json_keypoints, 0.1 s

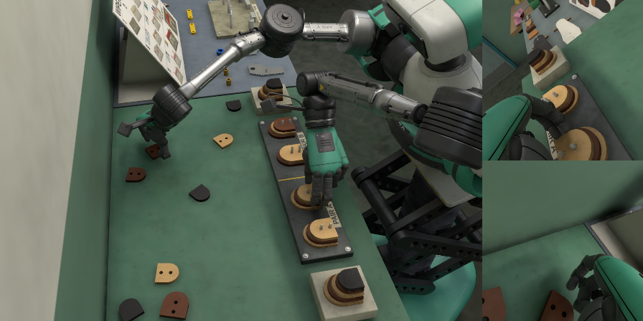R 710 -159 872, 0 0 -100, 36 -93 0, 33, tips 16 14 110, 15 80 110, 6 43 74, -10 40 66, -21 39 60. L 409 98 907, 3 2 -100, -9 -100 -2, 44, tips 15 -17 125, 24 -75 126, 6 -75 125, -10 -42 60, -21 -40 54. Camera 711 658 1624, -18 -68 -71, -96 27 -1
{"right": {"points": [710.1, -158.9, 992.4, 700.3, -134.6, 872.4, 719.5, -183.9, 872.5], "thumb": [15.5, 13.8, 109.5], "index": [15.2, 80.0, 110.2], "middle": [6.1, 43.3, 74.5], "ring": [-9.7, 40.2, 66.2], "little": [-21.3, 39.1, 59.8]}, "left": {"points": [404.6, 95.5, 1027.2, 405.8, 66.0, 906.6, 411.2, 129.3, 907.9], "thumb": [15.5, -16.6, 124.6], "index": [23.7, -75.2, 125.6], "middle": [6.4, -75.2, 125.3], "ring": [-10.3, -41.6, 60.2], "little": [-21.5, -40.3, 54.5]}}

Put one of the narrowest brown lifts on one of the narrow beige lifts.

{"right": {"points": [709.6, -159.3, 992.7, 700.0, -135.2, 872.6, 719.4, -184.5, 872.8], "thumb": [15.6, 13.7, 109.5], "index": [15.5, 80.0, 110.7], "middle": [6.1, 43.7, 74.5], "ring": [-9.8, 40.1, 66.5], "little": [-21.1, 39.1, 60.1]}, "left": {"points": [404.8, 95.5, 1026.6, 406.6, 73.2, 906.2, 410.7, 122.1, 907.2], "thumb": [15.8, -22.1, 124.1], "index": [23.5, -73.1, 125.4], "middle": [6.3, -72.3, 124.0], "ring": [-10.0, -41.5, 60.4], "little": [-21.1, -40.2, 54.4]}}
